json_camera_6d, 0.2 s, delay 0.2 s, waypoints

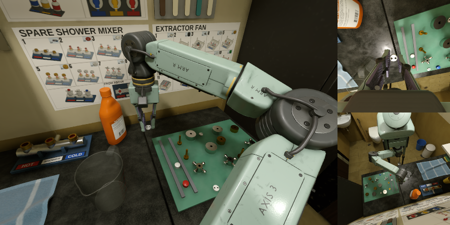R -72 38 506, 0 83 56, 100 -4 6, 18. Base. Head -13 34. Camera 488, 0 -83 -57
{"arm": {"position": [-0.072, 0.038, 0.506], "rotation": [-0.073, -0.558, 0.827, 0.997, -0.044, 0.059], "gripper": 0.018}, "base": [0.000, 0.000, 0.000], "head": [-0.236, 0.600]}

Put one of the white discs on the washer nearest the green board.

{"arm": {"position": [-0.173, 0.029, 0.496], "rotation": [-0.127, -0.559, 0.819, 0.992, -0.071, 0.105], "gripper": 0.014}, "base": [0.000, 0.000, 0.000], "head": [-0.233, 0.600]}
